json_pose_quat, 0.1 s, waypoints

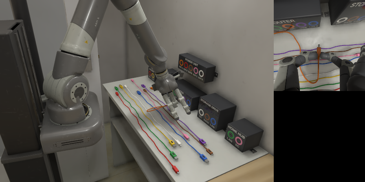R 541 177 62, 35 -5 -94, -1 -100 5, 5, tips 0 -17 157, 30 126 156, 0 11 159, -30 126 156. Camera 123 -699 648, 22 85 -47, 97 -25 0
{"arm": {"position": [0.541, 0.177, 0.062], "rotation": [0.024, 0.984, 0.000, 0.178], "gripper": 0.005, "thumb": [0.000, -0.017, 0.157], "index": [0.030, 0.126, 0.156], "middle": [0.000, 0.011, 0.159], "ring": [-0.030, 0.126, 0.156]}}

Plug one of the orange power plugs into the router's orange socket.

{"arm": {"position": [0.535, 0.243, 0.053], "rotation": [0.009, 0.982, 0.063, 0.179], "gripper": 0.000, "thumb": [0.000, 0.000, 0.146], "middle": [0.000, -0.017, 0.140], "ring": [-0.030, 0.126, 0.155]}}
